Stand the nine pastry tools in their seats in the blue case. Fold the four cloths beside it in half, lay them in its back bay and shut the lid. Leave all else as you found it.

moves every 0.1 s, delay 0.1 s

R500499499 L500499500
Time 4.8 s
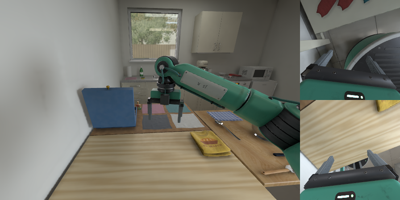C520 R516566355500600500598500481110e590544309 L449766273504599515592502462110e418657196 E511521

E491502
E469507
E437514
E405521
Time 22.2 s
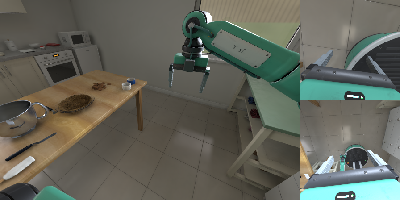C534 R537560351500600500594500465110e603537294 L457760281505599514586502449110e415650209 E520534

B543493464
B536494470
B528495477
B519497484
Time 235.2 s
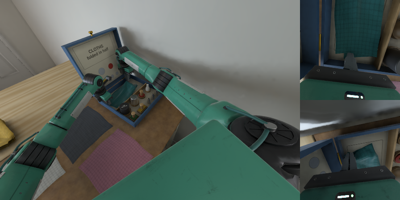C548 R459645423500600500581500441002e520590351 L434651368509599513581500441000e403608273 E469549

L498499500
L497499502
L496499502
L496499502
L497498503
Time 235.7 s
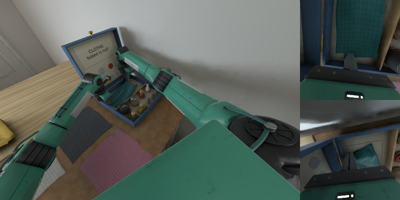C548 R459645423500600500581500441002e520590351 L432651370509599513581500441000e403607273 E469549

L497499503
L496499503
L497499502
L497499502
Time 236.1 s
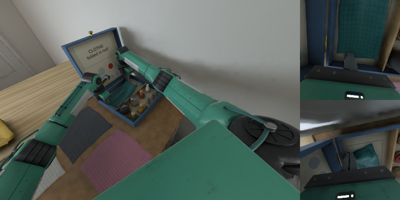C548 R459645423500600500581500441002e520590351 L431651371509599512581500441000e404606274 E469549

L497499502
L496499503
L496499502
hold
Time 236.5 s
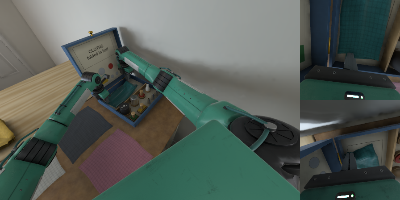C548 R459645423500600500581500441002e520590351 L429651373509599513581500441000e404605276 E469549

hold
L500498499
hold
L500499499
L498500500
L496500500
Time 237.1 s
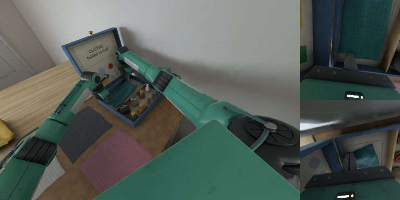C548 R459645423500600500581500441002e520590351 L429651373509599513581500441000e404604276 E469549

L496499501
L496499501
L496499501
L495499502
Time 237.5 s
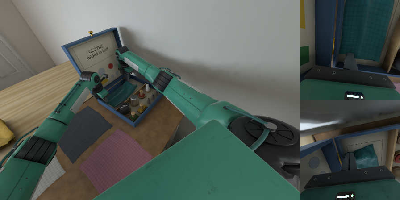C548 R459645423500600500581500441002e520590352 L428651374509599513581501441000e404604276 E469549

L494499502
R499499498 L494500502
L494500502
L493501502
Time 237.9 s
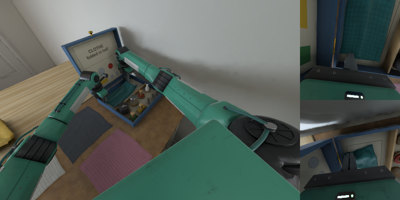C548 R459645423500600500581500441002e519590352 L426651375508599513581502441000e404603277 E469549

L494501501
hold
hold
hold
